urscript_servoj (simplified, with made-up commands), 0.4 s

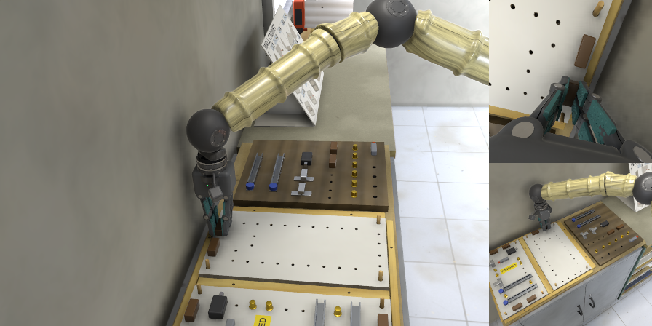R joints 117 17 49 68 -53 -73 -46, 927 -98 56, 1 0 -100, 99 -14 1, 16. Torso joints 545. Base. Camera 770 837 777, 8 -85 -52, -100 -4 -9
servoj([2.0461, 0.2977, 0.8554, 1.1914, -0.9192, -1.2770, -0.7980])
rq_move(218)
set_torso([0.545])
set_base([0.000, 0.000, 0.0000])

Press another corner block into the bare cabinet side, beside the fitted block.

servoj([2.0430, 0.2974, 0.8598, 1.1812, -0.9117, -1.2875, -0.8057])
rq_move(195)
set_base([0.000, 0.000, -0.0002])
